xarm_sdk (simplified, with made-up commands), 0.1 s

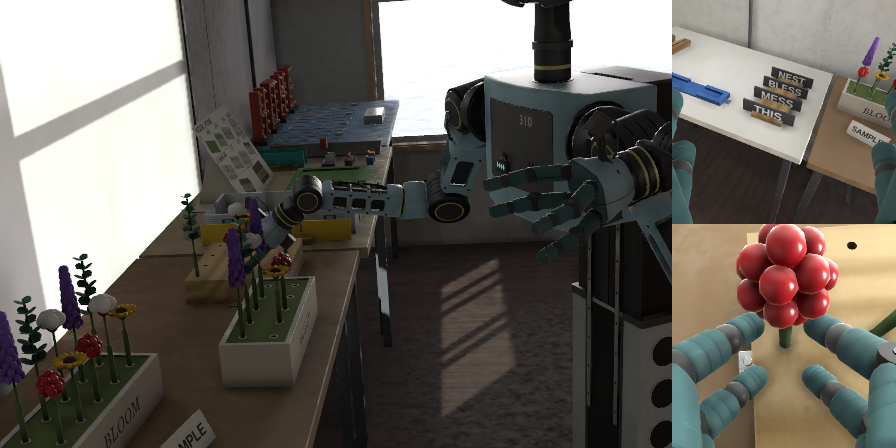R 480 -587 95, 63 -38 -68, -52 -85 0, 22, tips 19 -19 131, 19 19 131, -19 19 131, -19 -19 131. L 376 428 437, 96 -14 -23, -11 -99 13, 112, tips 19 66 131, 19 -66 131, -19 -66 131, -19 66 131. Base. Camera 900 1300 752, -31 -90 -29, -94 35 -8
right.set_servo_cartesian([479.5, -587.0, 95.3, 179.9, -47.3, -31.5])
right.set_gripper_position(166)
right.move_thumb(18.6, -18.8, 131.2)
right.move_index(18.6, 19.1, 131.4)
right.move_middle(-18.6, 19.5, 130.9)
right.move_ring(-18.6, -18.7, 130.8)
left.set_servo_cartesian([375.8, 428.0, 436.6, 150.7, -74.7, 21.9])
left.set_gripper_position(850)
left.move_thumb(18.6, 66.1, 131.0)
left.move_index(18.6, -66.1, 131.0)
left.move_middle(-18.6, -66.1, 131.0)
left.move_ring(-18.6, 66.2, 131.0)
base.move(0.0, 0.0, 0.0)

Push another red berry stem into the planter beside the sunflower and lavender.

right.set_servo_cartesian([483.0, -588.7, 94.7, 179.9, -47.3, -31.5])
right.set_gripper_position(82)
right.move_thumb(18.6, -13.9, 131.2)
right.move_index(18.6, 13.2, 131.4)
right.move_middle(-18.6, 15.5, 130.9)
right.move_ring(-18.6, -14.8, 130.8)
left.set_servo_cartesian([376.1, 427.8, 436.6, 150.7, -74.8, 22.0])
base.move(0.0, -0.2, 0.0)
